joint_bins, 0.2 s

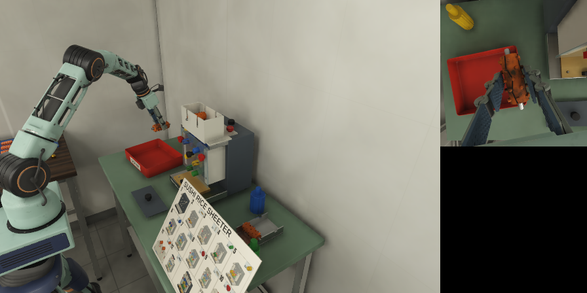R joints -27 44 23 74 -35 51 -129, 581 404 271, 36 5 -93, 18 -98 1, 38. Torso joints 435. Base. Camera 133 -830 841, 48 74 -48, 84 -54 0

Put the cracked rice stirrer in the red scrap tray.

122 144 124 124 121 115 133 53 128 128 128 128
